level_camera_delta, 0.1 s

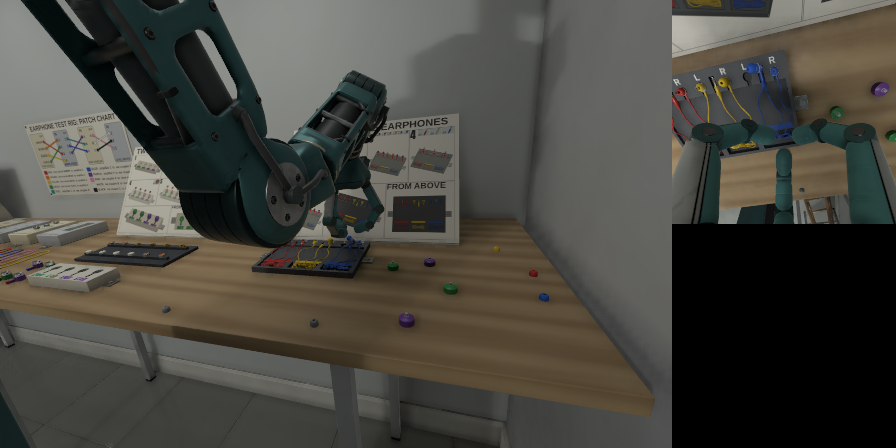R 5 191 545, 0 100 0, 50 0 -87, 22, tips 0 -19 137, 17 10 137, -17 10 137. Base. Camera 255, -3 30 95, 100 10 0

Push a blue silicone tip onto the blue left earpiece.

R500512500500500500499t500500500i500500500m500500500 B500500500
